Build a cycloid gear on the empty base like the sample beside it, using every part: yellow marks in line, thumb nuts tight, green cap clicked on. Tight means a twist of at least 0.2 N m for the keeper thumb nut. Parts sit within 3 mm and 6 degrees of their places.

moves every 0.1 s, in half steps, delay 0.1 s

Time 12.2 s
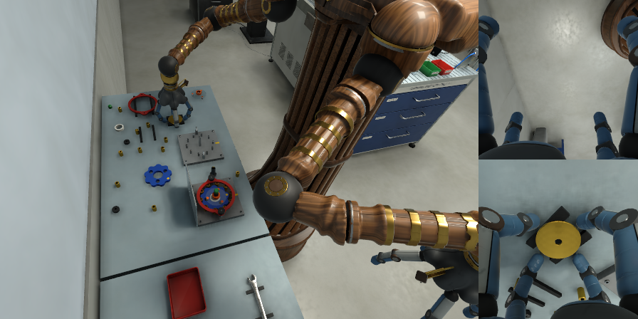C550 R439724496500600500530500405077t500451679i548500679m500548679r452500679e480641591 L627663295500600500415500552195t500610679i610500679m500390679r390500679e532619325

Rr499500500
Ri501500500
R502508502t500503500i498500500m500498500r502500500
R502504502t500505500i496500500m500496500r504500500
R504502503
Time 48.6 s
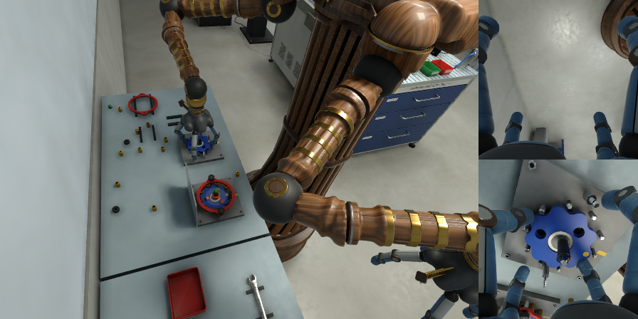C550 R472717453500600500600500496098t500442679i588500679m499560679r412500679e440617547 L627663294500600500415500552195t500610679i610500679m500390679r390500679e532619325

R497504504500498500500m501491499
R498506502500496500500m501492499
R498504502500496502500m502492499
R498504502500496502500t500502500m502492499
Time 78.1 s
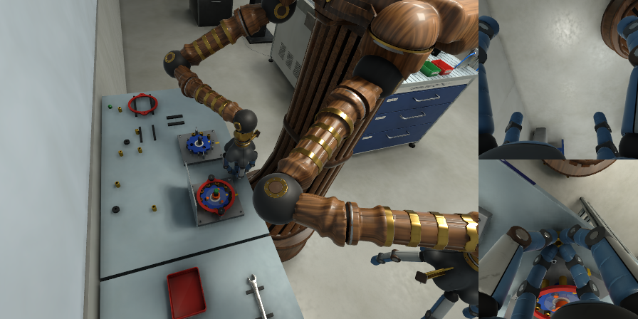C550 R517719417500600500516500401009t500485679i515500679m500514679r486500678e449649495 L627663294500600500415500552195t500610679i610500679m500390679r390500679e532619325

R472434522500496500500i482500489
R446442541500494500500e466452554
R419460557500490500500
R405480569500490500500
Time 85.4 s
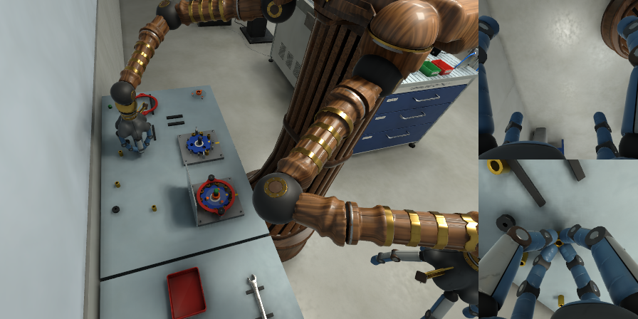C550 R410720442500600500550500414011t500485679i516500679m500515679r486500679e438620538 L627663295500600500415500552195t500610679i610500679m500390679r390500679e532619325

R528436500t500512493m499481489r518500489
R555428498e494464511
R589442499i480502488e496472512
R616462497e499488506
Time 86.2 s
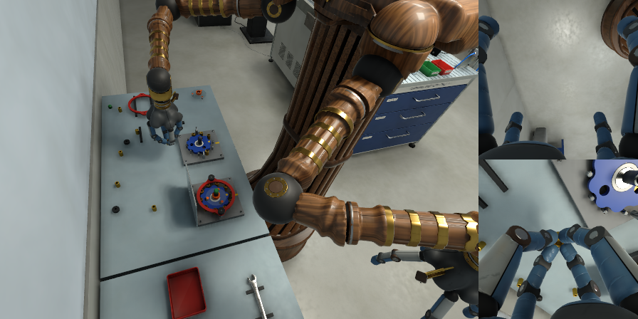C550 R446703440499600500551500414009t500486678i515499679m502515679r486501678e437613543 L627663295500600500415500552195t500610679i610500679m500390679r390500679e532619325

R626508496
R612514496m497482489r517497490e500530462
R573528499e500524470
R536538501e505526482
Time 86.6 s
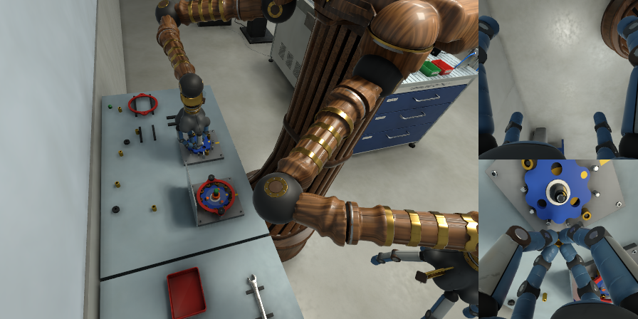C550 R472705438499600499551500414009t500486678i515499679m501515679r486501678e437620537 L627663294500600500415500552195t500610679i610500679m500390679r390500679e532619325

R512526502e505520495
hold
R499500504i480504488m496482488r517496490
hold
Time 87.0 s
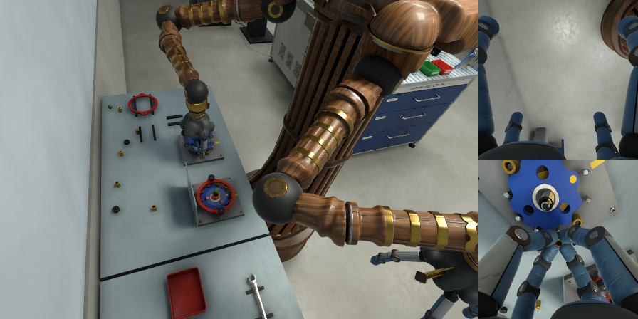C550 R474710438500600500551500414009t500486678i515499679m501515678r486500678e438623535 L627663294500600500415500552195t500610679i610500679m500390679r390500679e532619325

hold
hold
R500508500
R500516500500498500500
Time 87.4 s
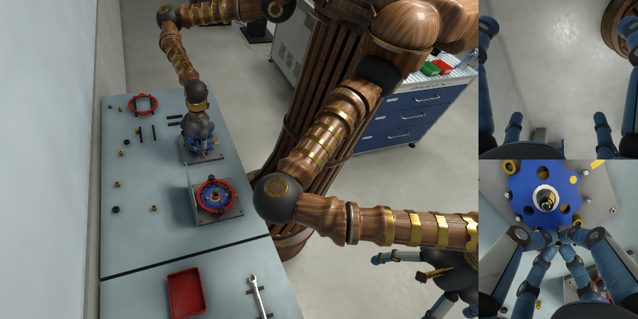C550 R474710438500600500551500414009t500486678i515500678m500515678r486499678e438623535 L627663294500600500415500552195t500610679i610500679m500390679r390500679e532619325

R502512502500490500500
R502504502500480500500
R502508502500470500500t501512493i481501489m499482490r518499490
R502510502500464500500
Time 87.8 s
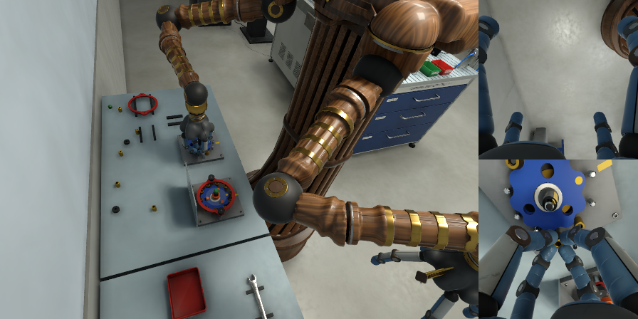C550 R474712438500600500560500420009t500486678i514502678m498515678r486498678e438623534 L627663294500600500415500552195t500610679i610500679m500390679r390500679e532619325

R501510504500476500500i482499490m501482490r518501490
Ri483497490m503481489r519503488
hold
Ri484495491m504481489r519504489
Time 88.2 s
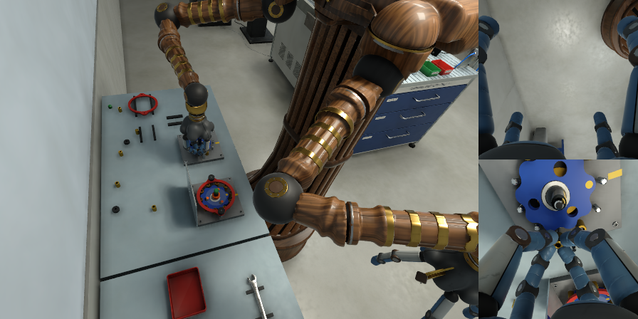C550 R474713438500600500570500429010t500486678i513504678m497515678r485497679e437621533 L627663294500600500415500552195t500610679i610500679m500390679r390500679e532619325

R501506504
R501494504r519505489
R501476504
R501480504
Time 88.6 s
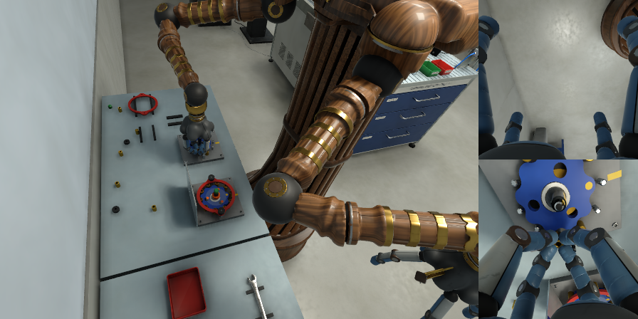C550 R474712438500600500570500429009t500486678i514501678m499515678r486499679e437621533 L627663294500600500415500552195t500610679i610500679m500390679r390500679e532619325

R502492502t500511494i482498489
hold
hold
R502506502
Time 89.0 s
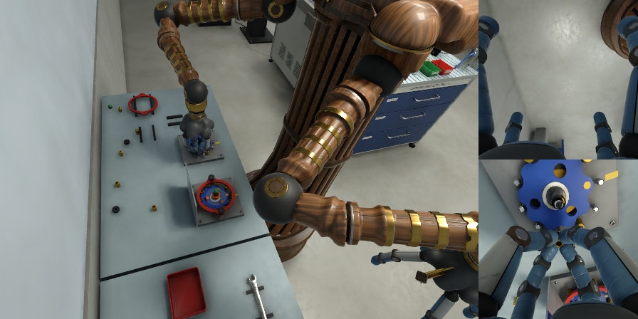C550 R474710438500600500570500429009t500486678i515500679m501515678r486500678e437619533 L627663294500600500415500552195t500610679i610500679m500390679r390500679e532619325

R502510502i481499488m498482489r518501489
R502510500
R502508500
hold
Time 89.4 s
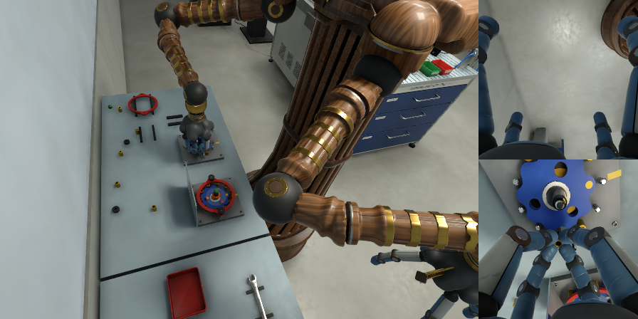C550 R474712438500600500570500429009t500486678i515500679m500514678r486499678e437620533 L627663294500600500415500552195t500610679i610500679m500390679r390500679e532619325

R503502505
hold
R503502505
hold
R503502507
R503504507
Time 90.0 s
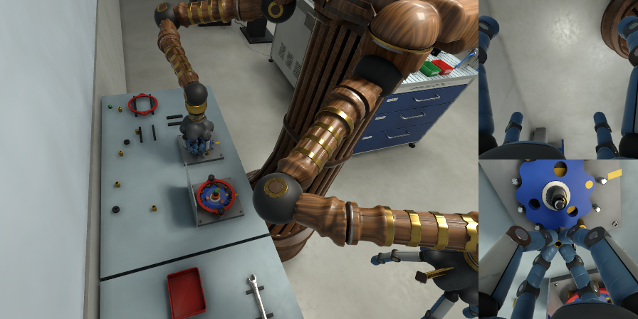C550 R474712438500600500570500429009t500486678i514500678m500514678r486499678e437621533 L627663294500600500415500552195t500610679i610500679m500390679r390500679e532619325

R501504504
hold
R501504504500498500500t500512493m500483490
R502504502500490500500
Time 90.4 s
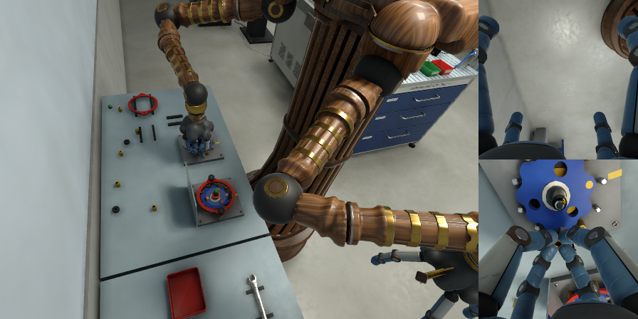C550 R474712438500600500570500429009t500486678i514500678m500514678r486499679e437621533 L627663294500600500415500552195t500610679i610500679m500390679r390500679e532619325

R504504503500480500500
R503506505500468500500
R503510505500464500500e492476487
R503510507500476500500i483499490m502484491r519503488e496486489
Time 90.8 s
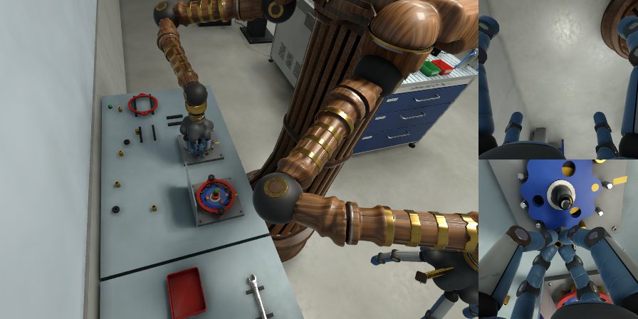C550 R474712437500600499580500440009t500486678i514500678m498514678r485499679e436619532 L627663294500600500415500552195t500610679i610500679m500390679r390500679e532619325

Ri484498491m505484491r520504488
R505508507
hold
R505506507i484497491m508484491r521505487
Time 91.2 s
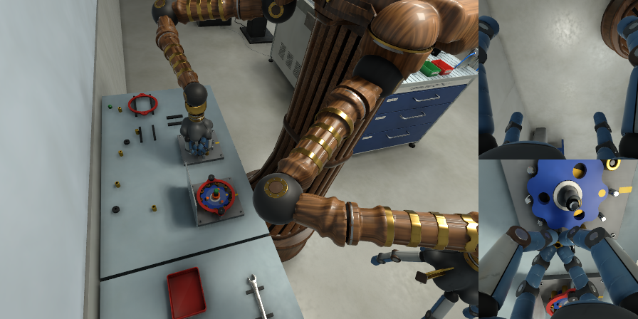C550 R474713437500600499585500448009t500486678i513501677m496514678r485498679e436616531 L627663294500600500415500552195t500610679i610500679m500390679r390500679e532619325

R505494507
R505484507
R505484507
hold
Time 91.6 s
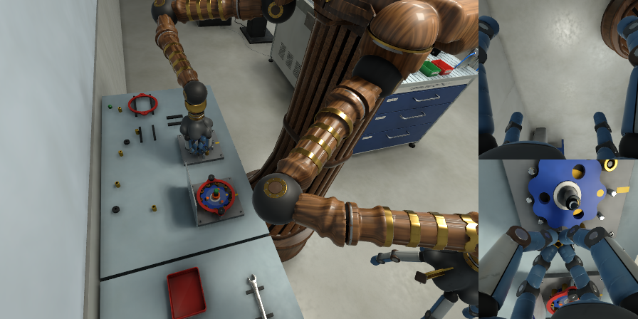C550 R474711438500600499585500448009t500486678i515499678m500515678r486500678e435615532 L627663294500600500415500552195t500610679i610500679m500390679r390500679e532619325

hold
Ri481501489m500483490r518500489
hold
R502506502
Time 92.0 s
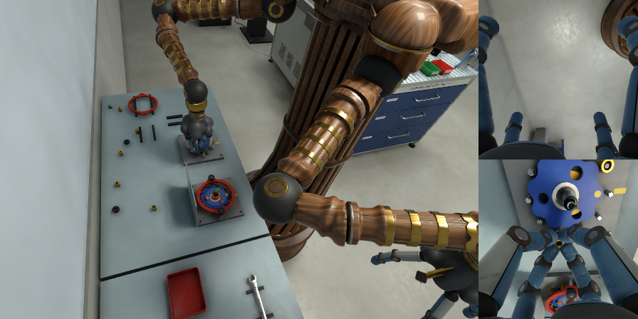C550 R474710438500600500586500448009t500486678i515498679m503515678r487501678e435615532 L627663294500600500415500552195t500610679i610500679m500390679r390500679e532619325

R502512502
R502512502i481502488m499484491r517500489
R502512500i481503489m498486492
R504510501
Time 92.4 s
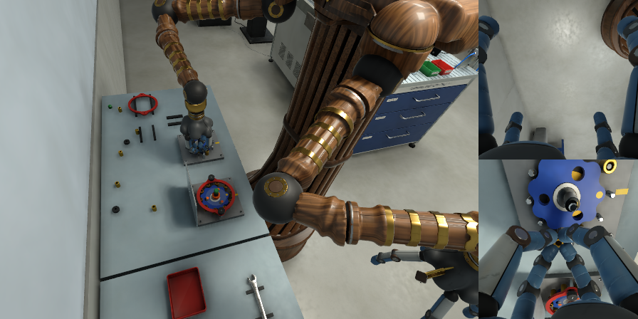C550 R474711438500600499586499448008t500485678i515498679m502513677r487500678e435615532 L627663295500600500415500552195t500610679i610500679m500390679r390500679e532619325

R506510501
R508510501i480504488m498487493r517500490
hold
R508510503
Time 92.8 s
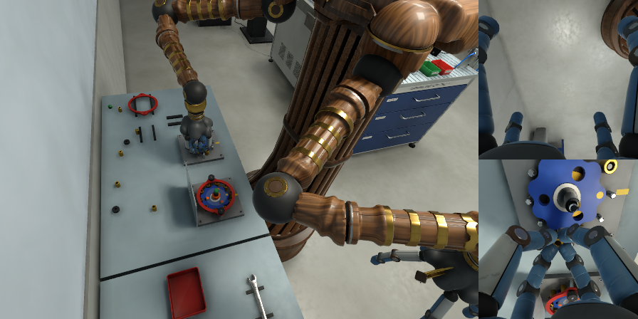C550 R474711438501600499586499448008t500484679i515498679m501512677r487499678e436616532 L627663295500600500415500552195t500610679i610500679m500390679r390500679e532619325

R506510503i480505488m499489494
R504510503
R502510502
R502510500502500502500
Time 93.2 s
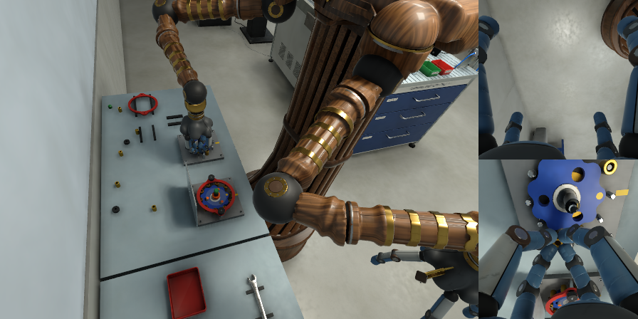C550 R474712438501600499586499448009t500484679i515498679m500512677r486499678e436616533 L627663295500600500415500552195t500610679i610500679m500390679r390500679e532619325

R504510499502498502500t500515491r518501489
R508508499502490502500
R510506499500480502500
R510510501500470502500i481503489m502490495
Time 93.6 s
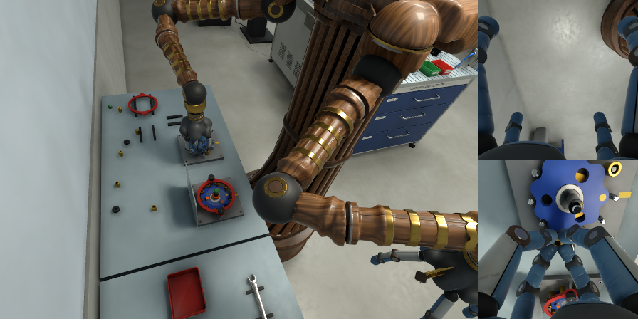C550 R473712438500600500588500453008t500484679i514499678m499512677r486498678e435615532 L627663295500600500415500552195t500610679i610500679m500390679r390500679e532619325

R510512501500464500500
R510512503502476500500t500514492i482501489m503485491
R509512505502490502500
hold
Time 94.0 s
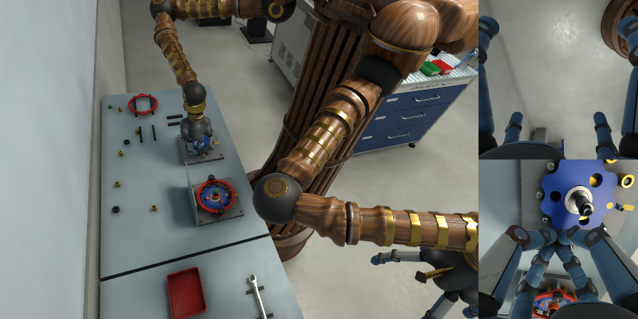C550 R473712437500600499595499470008t500483679i513499678m496511676r485496679e435612530 L627663294500600500415500552195t500610679i610500679m500390679r390500679e532619325

hold
R507498507
R507486507
R507488505
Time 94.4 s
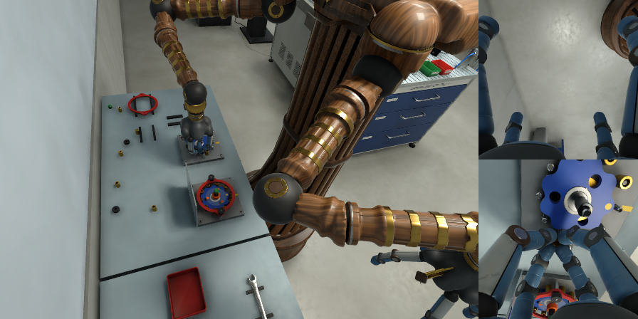C550 R474711438500600500596500471009t500484679i514500678m497513677r485497679e434612530 L627663294500600500415500552195t500610679i610500679m500390679r390500679e532619325

R504494503t500513492i482500489m502484490
hold
hold
Rt500512493m502482489
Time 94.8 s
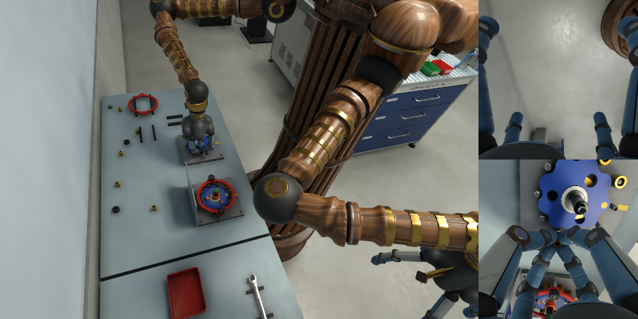C550 R474710438499600500596500471009t500485678i514500678m497513677r485498679e434611530 L627663294500600500415500552195t500610679i610500679m500390679r390500679e532619325

hold
R502502502
R502508502
R502510502
R502510500i482501489m501483489
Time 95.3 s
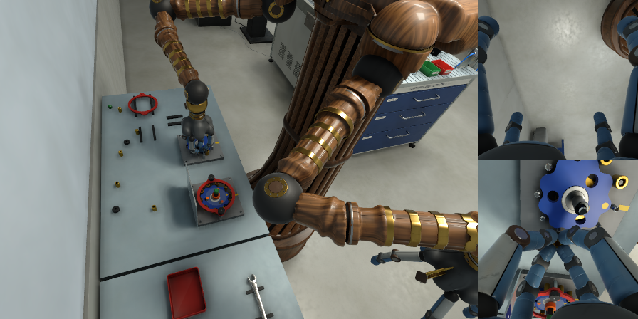C550 R474711438499600500596501471009t500484679i514500678m497513677r485497679e434611530 L627663294500600500415500552195t500610679i610500679m500390679r390500679e532619325

R502510500
R504510501
R506508501
R508508503i482503489m500484491r519502489
